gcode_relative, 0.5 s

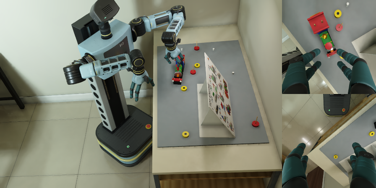R 433 -131 1075, 0 0 -100, 0 100 0, 112, tips 19 -66 131, 19 66 131, -19 66 131, -19 -66 131. L 352 250 958, -1 21 -98, 100 8 1, 39, tips 19 26 131, 19 -29 131, -19 -29 131, -19 30 132. Base. Camera 1274 -860 2213, -53 45 -72, 74 66 -13

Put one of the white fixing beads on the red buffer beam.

T1 G91 G1 X-0.1 Y0.5 Z0.1
T2 G91 G1 X-2.0 Y91.4 Z-15.4 A-4.6 B0.1 C-26.0 S18.9
T2 M100 (thumb) 0.0 -3.8 -0.5
T2 M100 (index) 0.0 5.3 -1.4
T2 M100 (middle) 0.0 4.9 -1.4
T2 M100 (ring) 0.0 -5.5 -1.4
